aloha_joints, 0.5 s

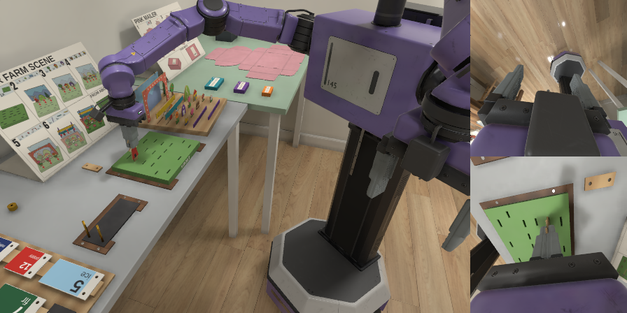R joints 107 35 50 61 93 86 -46, 632 -327 83, 0 0 -100, 61 -79 0, 3. L joints 161 -15 -32 100 49 -87 -10, 460 365 306, 0 0 -100, 0 -100 0, 94. Torso joints 709. Base. Camera 800 476 595, -44 -67 -59, -84 55 0
[2.817, -0.262, -0.561, 1.738, 0.849, -1.519, -0.169, 1.00, 1.869, 0.613, 0.881, 1.063, 1.620, 1.499, -0.802, 0.03, 0.709, 0.000, 0.000, 0.000]

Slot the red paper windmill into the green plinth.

[2.813, -0.261, -0.560, 1.733, 0.849, -1.520, -0.166, 1.00, 1.835, 0.607, 0.885, 1.046, 1.624, 1.472, -0.798, 0.00, 0.709, 0.000, 0.000, 0.000]
